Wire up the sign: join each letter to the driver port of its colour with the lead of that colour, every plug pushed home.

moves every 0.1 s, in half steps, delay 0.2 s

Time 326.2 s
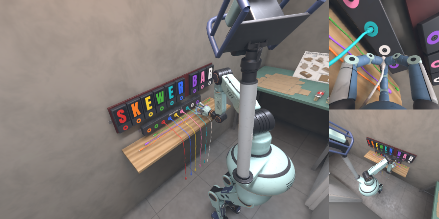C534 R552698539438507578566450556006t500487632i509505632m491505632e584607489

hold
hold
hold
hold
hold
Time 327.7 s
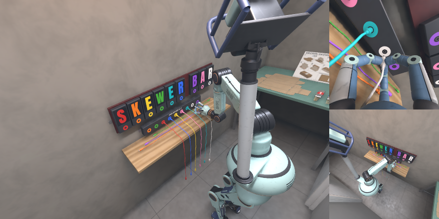C534 R550698540438507578566450556006t500487632i509505632m491505632e584607489

hold
hold
hold
hold
hold
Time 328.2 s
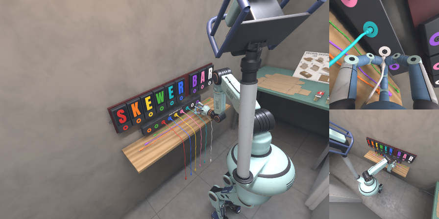C534 R550698540438507578566450556006t500487632i509505632m491505632e584607489

hold
hold
hold
hold
hold
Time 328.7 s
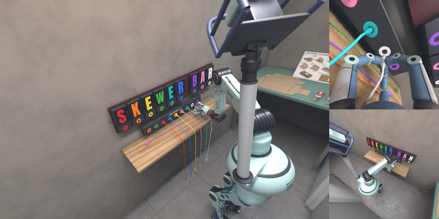C534 R550698540438507578566450556006t500487632i509505632m491505632e584607489

hold
hold
hold
hold
hold
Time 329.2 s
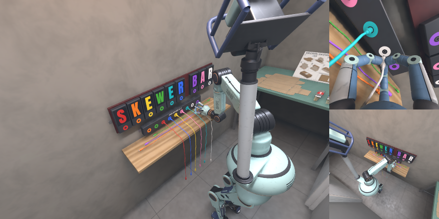C534 R550698540438507578566450556006t500487632i509505632m491505632e584607489

R495500507500500502500
R489500514502500502500
R484500522504500503500
R482500525
R484500524502502502500
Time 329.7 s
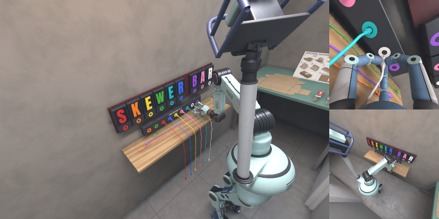C534 R550698541438506578566450556006t500487632i509505632m491505632e583607489

R487500520
R485500518500500500500
R482500521t499521482i481488481m525482470
R482500521t499523480i478486478m527481466
R485500518i473485467m529483465
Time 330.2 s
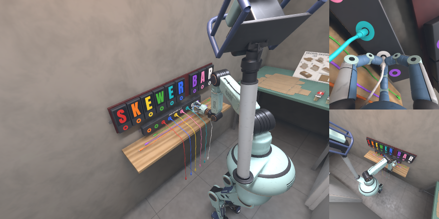C534 R546698547439504579567450555006t500487631i509505631m491505632e581609488

hold
hold
hold
hold
hold
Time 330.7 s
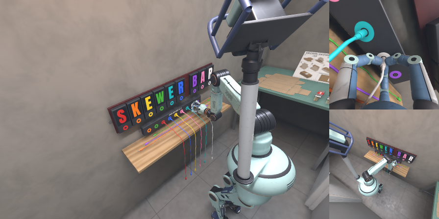C534 R545698548439504579567450555007t500487631i509505631m491506632e580609488

hold
hold
hold
hold
hold
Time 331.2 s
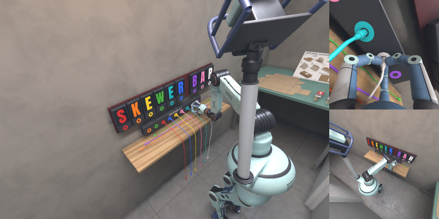C534 R545698548439505579567450555007t500487631i509505631m491506632e580609488

hold
hold
hold
hold
hold
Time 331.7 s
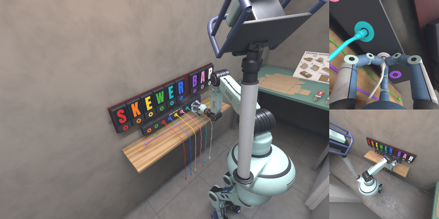C534 R545698548439505579567450555007t500487631i509505631m491506632e580609488

hold
hold
hold
hold
R493500507
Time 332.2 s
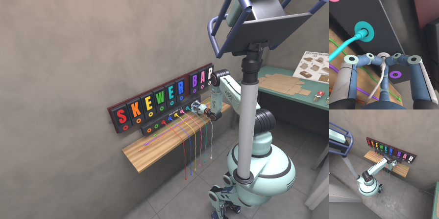C534 R545698548439505579567450555007t500487631i509505631m491506632e580609488

R500500500
R500500498
hold
hold
Rt500520483i475486472m526484470
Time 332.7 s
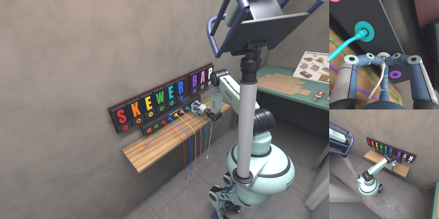C534 R545698548439504579567450555006t500487631i509505631m491506632e580609488

Rt500517487i479488478m523486476
Rm523486477
hold
hold
hold
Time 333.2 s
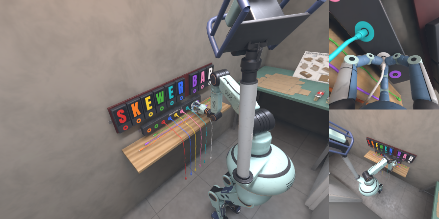C534 R545698548439504579567450555006t500487631i509505632m491506632e580609488

hold
Rm523486476
hold
Rt500519484i477487474m525485472
Rt500521482i475485470m527484468
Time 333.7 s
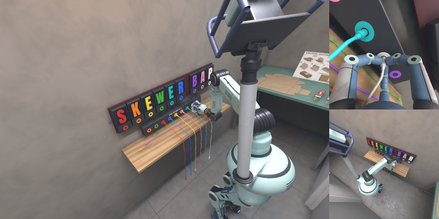C534 R545698548439504579567450555006t500487631i509505632m491506632e580609488

Rt500523479i473484466m529483464
Rt500521482i474485470m527484468
hold
Rt500518485i477487475m524485473
Rt500517487i479488479m522486477
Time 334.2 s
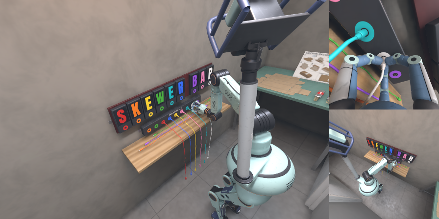C534 R545698548439504579567450555006t500488631i509505632m491506632e580609488

hold
hold
hold
hold
hold
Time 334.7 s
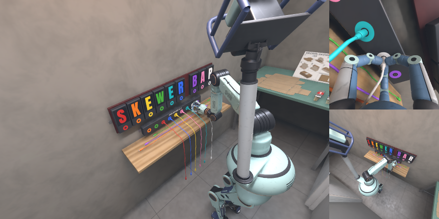C534 R545698548439504579567450555006t500487632i509505632m491506632e580609488

hold
hold
hold
hold
hold
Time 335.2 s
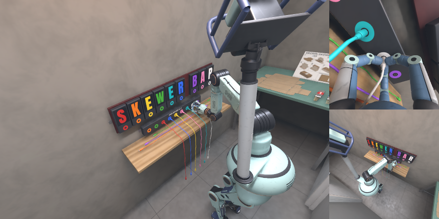C534 R545698548438504579567450555006t500487632i509505632m491506632e580609488

hold
hold
hold
hold
hold
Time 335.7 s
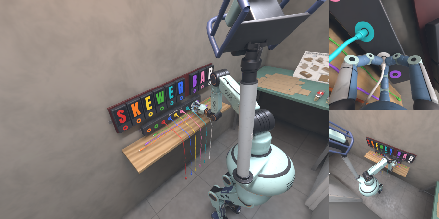C534 R545698548438504579567450555006t500487632i509505632m491506632e580609488

hold
hold
hold
hold
hold
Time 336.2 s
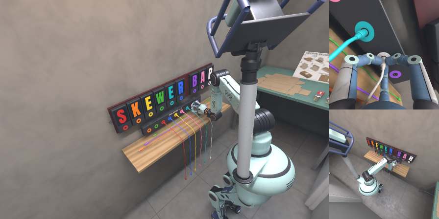C534 R545698548438504579567450555006t500487632i509505632m491506632e580609488

hold
hold
hold
hold
hold
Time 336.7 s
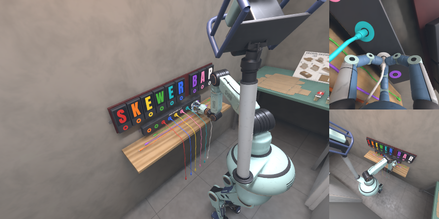C534 R545698548438504579567450555006t500487632i509505632m491506632e580609488

hold
hold
hold
hold
hold
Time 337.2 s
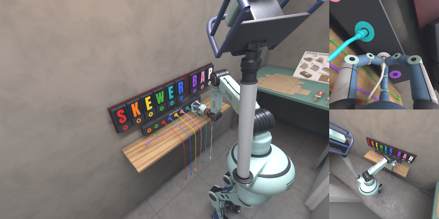C534 R545698548438504579567450555006t500487632i509505632m491506632e580609488

hold
hold
hold
hold
hold
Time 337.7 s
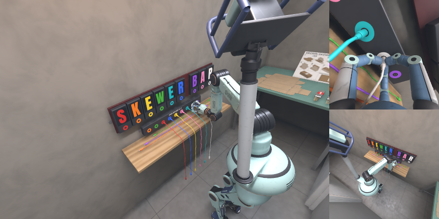C534 R545698548439504579567450555006t500487632i509505632m491506632e580609488

hold
hold
hold
hold
hold
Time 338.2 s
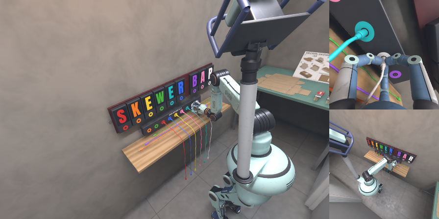C534 R545698548439504579567450555006t500487632i509505632m491506632e580609488

hold
hold
hold
hold
hold
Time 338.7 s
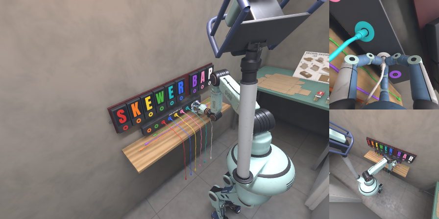C534 R545698548438504579567450555006t500487632i509505632m491506632e580609488

hold
hold
hold
hold
hold
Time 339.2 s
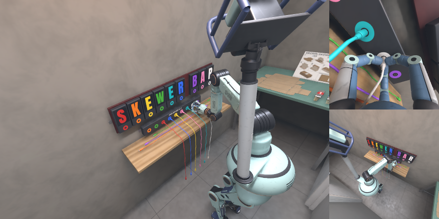C534 R545698548439504579567450555006t500487632i509505632m491506632e580609488

hold
hold
hold
hold
hold
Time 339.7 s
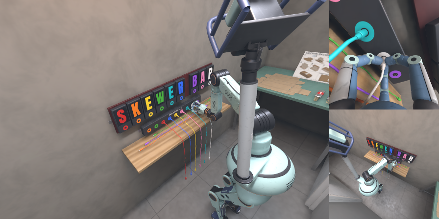C534 R545698548439504579567450555006t500487632i509505632m491506632e580609488

hold
hold
hold
hold
hold
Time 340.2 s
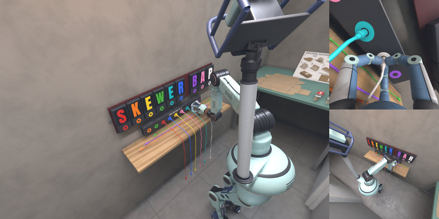C534 R545698548439504579567450555006t500487632i509505632m491506632e580609488

hold
hold
hold
hold
hold
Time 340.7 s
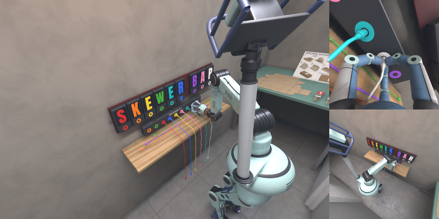C534 R545698548439504579567450555006t500487632i509505632m491506632e580609488

hold
hold
hold
hold
hold
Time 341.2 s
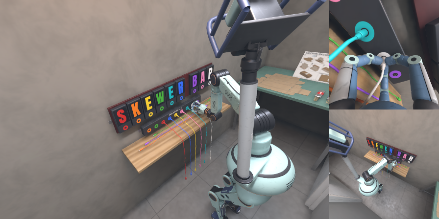C534 R545698548439504579567450555006t500487632i509505632m491506632e580609488

hold
hold
hold
hold
hold
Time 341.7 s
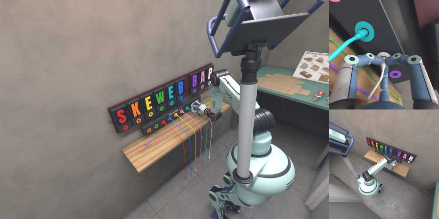C534 R545698548439504579567450555006t500487632i509505632m491506632e580609488

hold
hold
hold
hold
hold
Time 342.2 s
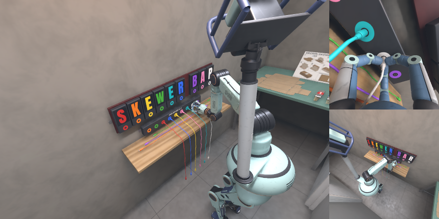C534 R545698548439504579567450555006t500487632i509505632m491506632e580609488

hold
hold
hold
hold
hold
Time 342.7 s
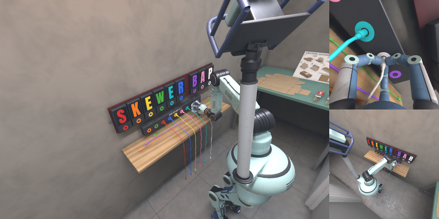C534 R545698548439504579567450555006t500487632i509505632m491506632e580609488

hold
hold
hold
hold
hold
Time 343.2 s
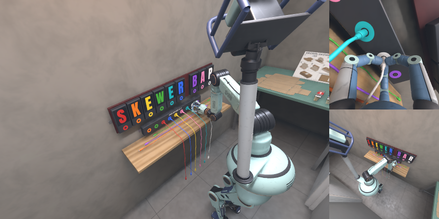C534 R545698548439504579567450555006t500487632i509505632m491506632e580609488

hold
hold
hold
hold
hold
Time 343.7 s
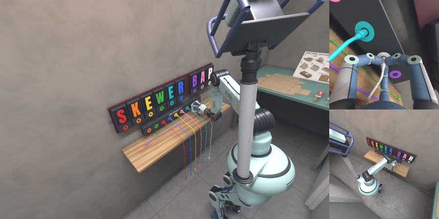C534 R545698548439504579567450555006t500487632i509505632m491506632e580609488

hold
hold
hold
hold
hold
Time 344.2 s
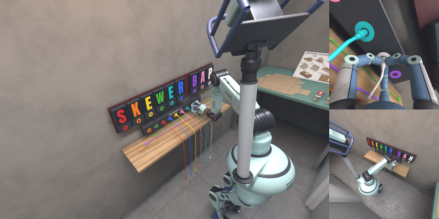C534 R545698548439504579567450555006t500487632i509505632m491506632e580609488

hold
hold
hold
hold
hold
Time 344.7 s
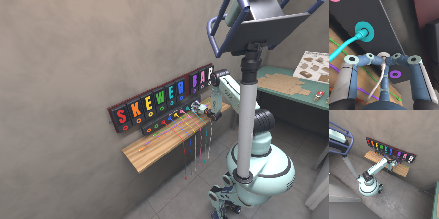C534 R545698548439504579567450555006t500487632i509505632m491506632e580609488

hold
hold
hold
hold
hold
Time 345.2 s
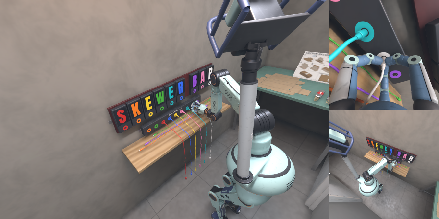C534 R545698548439504579567450555006t500487632i509505632m491506632e580609488

hold
hold
hold
hold
hold
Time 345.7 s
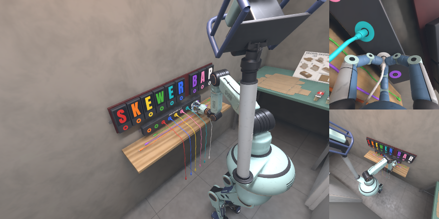C534 R545698548439504579567450555006t500487632i509505632m491506632e580609488

hold
hold
hold
hold
hold
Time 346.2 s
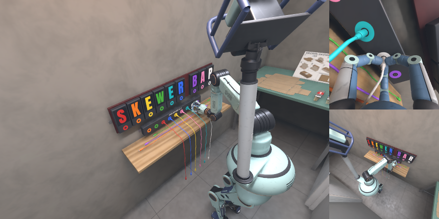C534 R545698548439504579567450555006t500487632i509505632m491506632e580609488

hold
hold
hold
hold
hold
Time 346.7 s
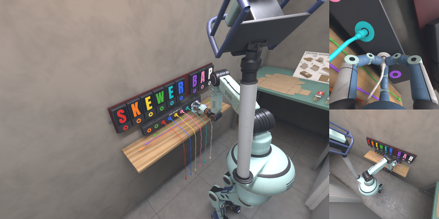C534 R545698548439504579567450555006t500487632i509505632m491506632e580609488

hold
hold
hold
hold
hold
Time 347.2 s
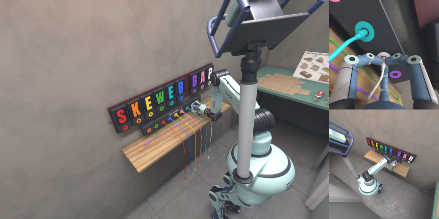C534 R545698548439504579567450555006t500487632i509505632m491506632e580609488

hold
hold
hold
hold
hold
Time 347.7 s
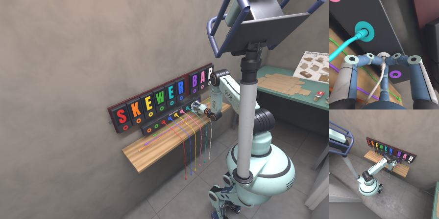C534 R545698548439504579567450555006t500487632i509505632m491506632e580609488

hold
hold
hold
hold
hold
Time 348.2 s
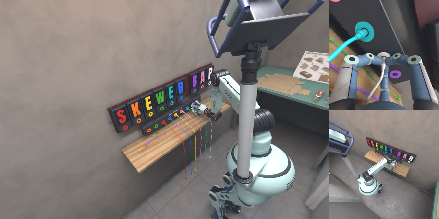C534 R545698548439504579567450555006t500487632i509505632m491506632e580609488

hold
hold
hold
hold
hold
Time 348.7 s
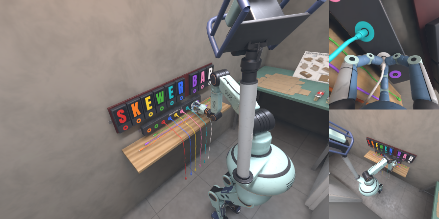C534 R545698548439504579567450555006t500487632i509505632m491506632e580609488

Rt500517486i480487479m522485477
hold
hold
hold
hold
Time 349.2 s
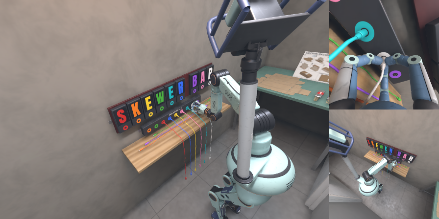C534 R545698548439504579567450555006t500487632i509505632m491506632e580609488

hold
hold
hold
hold
hold
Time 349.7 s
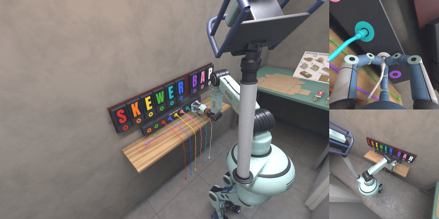C534 R545698548439504579567450555006t500487632i509505632m491506632e580609488

hold
hold
hold
hold
hold
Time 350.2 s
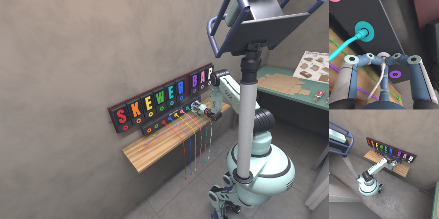C534 R545698548439504579567450555006t500487632i509505632m491506632e580609488

hold
hold
Rt500515488i482489483m519487481
Rt500507495i492495493m509494493
Rt500499500i501500500m500500501
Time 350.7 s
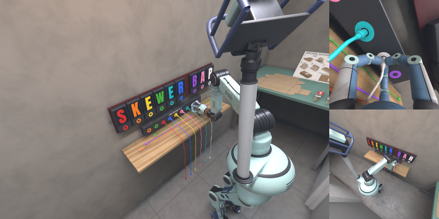C534 R545698548439504579567450555006t500487632i509505632m491506632e580609488

Rt500497500i502501500m498501500
R500500500t500495500i504502500m496502500
Rt500494500i507504500m493503499
Rt500496501i506504501m493503500
Rt500499501m496502500
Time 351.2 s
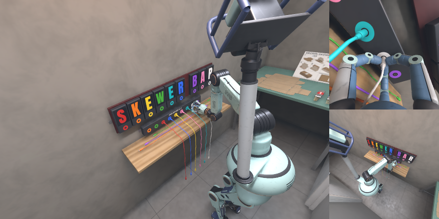C534 R545698547438504579567450555012t500484632i511506632m489508633e581609488

Rm499500500
R505500493
R513498484
R525492470
R536482457
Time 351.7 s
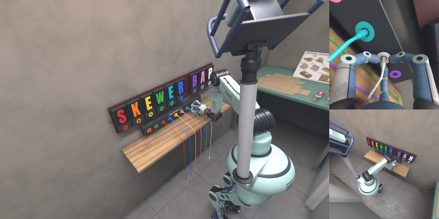C534 R545698547438504579567450555022t500481633i517510633m483510633e581609488

R532462455498500498500
R519442459499498496500
R490446460493496491500
R458462461489492484500
R430476460486488475500
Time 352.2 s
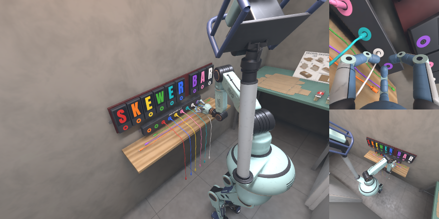C534 R552692537438506579566450556022t500481633i517510633m484510632e585599486

R414488457483486471500
R406494456483486471500
R404496454485484471500
R407500450485482471500
R410502446485482469500
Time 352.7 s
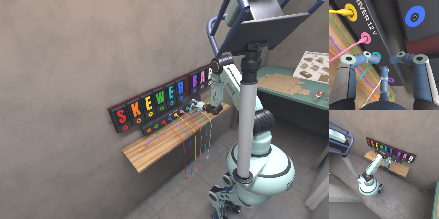C534 R533685525435530569548445569022t500481633i517510633m484509632e574579471

R415504441485482469500
R419506436485480471500
R423508437487480471500
R418510434487478469500
R418510434487478469500
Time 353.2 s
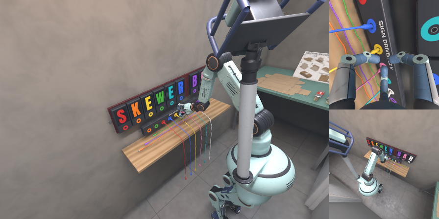C534 R509687509437557553520446582022t500481633i517510633m484509632e565568454

R416510431487480471500
R416512431487480471500
R416512431487480469500
R416510433487480469500
R414512431489480472500
